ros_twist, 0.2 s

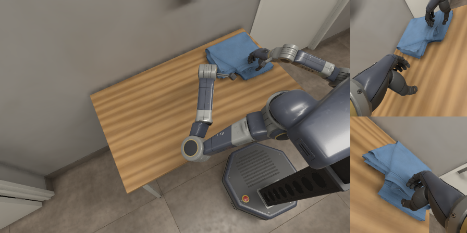R 506 -68 862, 9 2 -100, 99 11 9, 41, tips 15 19 124, 21 75 125, 4 75 125, -13 75 122, -28 77 109. L 474 218 924, 0 0 -100, -81 58 0, 62, tips 15 -8 124, 21 -85 126, 4 -85 126, -13 -86 122, -27 -88 109. Base. Camera -60 575 1794, 44 -12 -89, -39 -92 -7

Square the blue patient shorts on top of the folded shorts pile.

right_twist: {linear: {x: -0.005, y: -0.003, z: -0.014}, angular: {x: 0.00, y: 0.00, z: 0.00}}
right_gripper: {position: 0.041}
right_thumb: {thumb_x: 0.000, thumb_y: 0.000, thumb_z: 0.000}
right_index: {index_x: 0.000, index_y: 0.000, index_z: 0.000}
right_middle: {middle_x: 0.000, middle_y: 0.000, middle_z: 0.000}
right_ring: {ring_x: 0.000, ring_y: 0.000, ring_z: 0.000}
right_little: {little_x: 0.000, little_y: 0.000, little_z: 0.000}
left_twist: {linear: {x: 0.000, y: 0.000, z: 0.000}, angular: {x: 0.00, y: 0.00, z: 0.00}}
left_gripper: {position: 0.062}
left_thumb: {thumb_x: 0.000, thumb_y: 0.000, thumb_z: 0.000}
left_index: {index_x: 0.000, index_y: 0.000, index_z: 0.000}
left_middle: {middle_x: 0.000, middle_y: 0.000, middle_z: 0.000}
left_ring: {ring_x: 0.000, ring_y: 0.000, ring_z: 0.000}
left_little: {little_x: 0.000, little_y: 0.000, little_z: 0.000}
cmd_vel: {linear: {x: 0.000, y: 0.000}, angular: {z: 0.00}}
